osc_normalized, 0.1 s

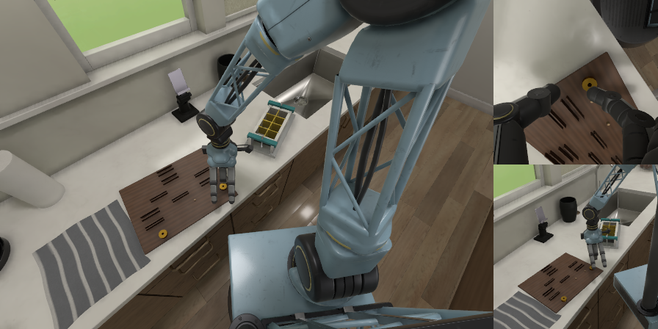R 430 231 1008, 1 -1 -100, -99 13 -1, 36, tips 0 -33 175, 30 124 158, 0 26 177, -30 124 158. Camera 10 196 1676, 55 -6 -83, -11 -99 0

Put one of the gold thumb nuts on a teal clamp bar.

[-0.030, 0.021, -0.056, -0.005, 0.000, 0.045, 0.49, 0.000, 0.000, 0.000, 0.000, 0.000, 0.000, 0.000, 0.000, 0.000, 0.000, 0.000, 0.000]
